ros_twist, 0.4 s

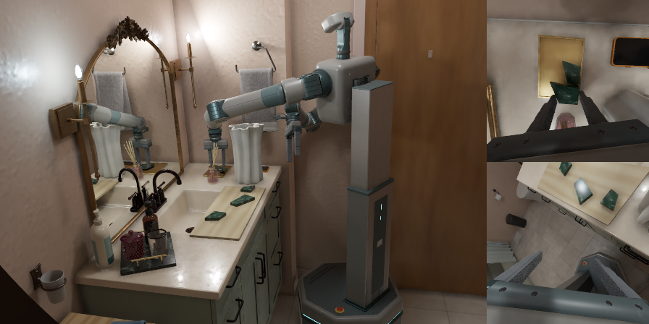R 170 253 184, -35 41 -84, 75 -42 -52, 128. L 627 370 52, 1 -1 -100, -74 -68 0, 56. Base. Camera -1256 1882 958, 70 -63 -34, -69 -72 -6

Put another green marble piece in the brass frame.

right_twist: {linear: {x: 0.000, y: 0.000, z: 0.000}, angular: {x: 0.00, y: 0.00, z: 0.00}}
right_gripper: {position: 0.128}
left_twist: {linear: {x: -0.001, y: 0.000, z: -0.002}, angular: {x: 0.00, y: 0.00, z: 0.00}}
left_gripper: {position: 0.047}
cmd_vel: {linear: {x: 0.000, y: 0.000}, angular: {z: 0.000}}
